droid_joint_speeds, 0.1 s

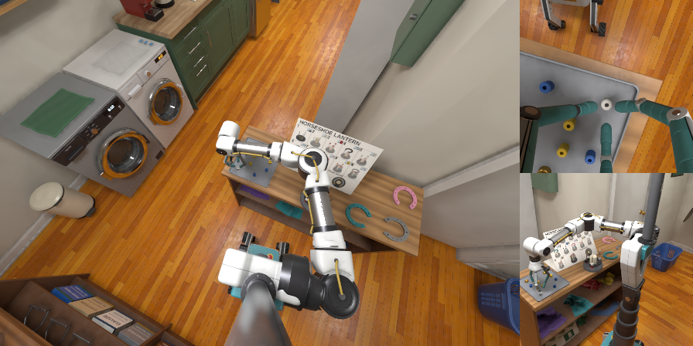R joints 95 -12 -100 78 96 -81 23, 501 258 65, -1 -1 -100, 39 92 -1, 27, tips 0 -20 199, 17 10 199, -17 10 200. Torso joints 371. Base. Camera 60 16 1014, 40 10 -91, 25 -97 0

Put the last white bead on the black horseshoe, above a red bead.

[-0.01, -0.02, -0.02, -0.01, 0.00, 0.02, 0.00, 0.84, 0.000, 0.000, 0.000, 0.000, 0.000, 0.000, 0.000, 0.000, 0.000, 0.001, 0.000, 0.000, 0.00]
